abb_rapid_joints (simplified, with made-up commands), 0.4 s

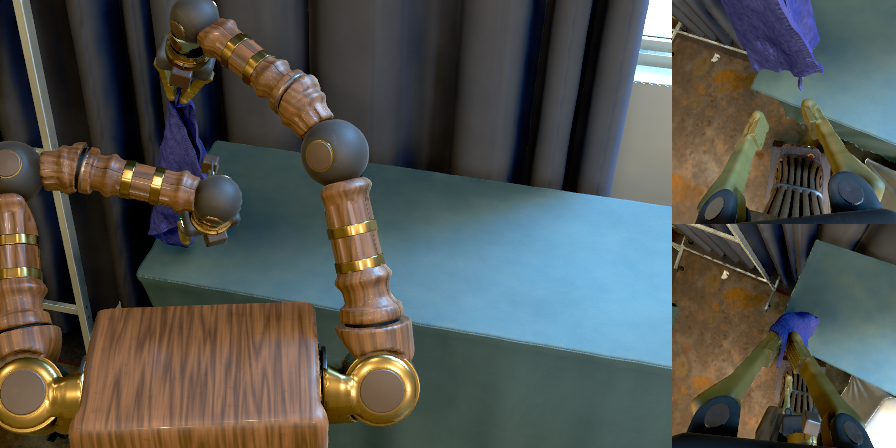R joints 147 -5 59 50 142 78 56, 522 51 1123, 45 21 -87, -10 -95 -28, 2. L joints 128 12 85 116 -91 -96 118, 403 23 928, 61 19 -77, 31 -95 1, 44. Torso joints 174. Camera -972 -125 2041, 78 -4 -63, -5 -100 0
T_ROB_R: MoveAbsJ [147.2,-4.7,58.6,49.7,142.0,77.9,56.2], v10, fine, tool0;
T_ROB_R: g_MoveTo 1.9;
T_ROB_L: MoveAbsJ [128.1,12.2,85.0,116.0,-90.9,-96.4,118.3], v10, fine, tool0;
T_ROB_L: g_MoveTo 43.9;
Set_torso [174.4];

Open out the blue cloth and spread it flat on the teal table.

T_ROB_R: g_MoveTo 0.0;
T_ROB_L: MoveAbsJ [126.5,-9.9,80.3,80.0,-78.5,-107.0,132.2], v400, fine, tool0;
